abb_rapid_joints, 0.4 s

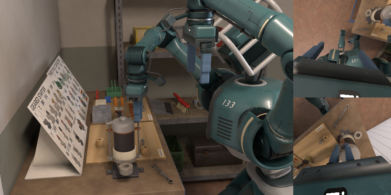R joints 137 21 -113 100 -47 82 87, 390 -57 208, 0 0 -100, 35 94 0, 17. L joints 170 37 -117 93 -27 114 -125, 263 187 417, 0 0 -100, 0 -100 0, 110. Torso joints 256. Base. Camera 502 987 625, -13 -94 -32, -99 14 -1
T_ROB_R: MoveAbsJ [137.3,21.2,-113.1,99.7,-47.2,82.4,86.9], vmax, fine, tool0;
T_ROB_R: g_MoveTo 17.2;
T_ROB_L: MoveAbsJ [170.3,36.9,-116.6,93.0,-27.0,114.1,-125.0], vmax, fine, tool0;
T_ROB_L: g_MoveTo 110.0;
Set_torso [256.5];
Set_base [0.0,0.0,0.0];

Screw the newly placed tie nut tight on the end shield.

T_ROB_R: MoveAbsJ [130.0,23.4,-104.0,99.5,-53.6,88.2,42.5], vmax, fine, tool0;
Set_base [-0.2,-0.1,0.0];
